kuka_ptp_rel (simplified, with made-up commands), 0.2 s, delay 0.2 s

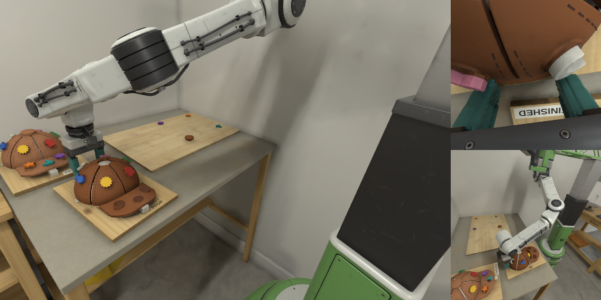R joints -99 70 108 67 -77 -67 7, 588 458 882, 0 0 -100, -34 94 0, 65. Torso joints 581. Base. Camera -128 496 1304, 69 -56 -47, -59 -80 8

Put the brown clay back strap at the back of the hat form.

GRIP(76.1)
